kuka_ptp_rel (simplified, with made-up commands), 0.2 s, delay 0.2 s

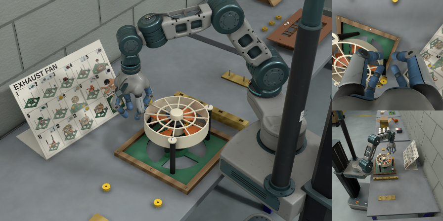R joints 28 -88 29 80 0 72 74, 428 301 984, 0 0 -100, 97 -26 0, 35, tips 0 -27 157, 27 0 157, 0 27 157, -27 0 158. Torso joints 577. Base. Camera -609 1089 2024, 58 -52 -63, -67 -74 0

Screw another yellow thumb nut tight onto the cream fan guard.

PTP_REL {A1 -4.82, A2 1.52, A3 4.87, A4 -2.27, A5 0.04, A6 -2.58, A7 3.25}
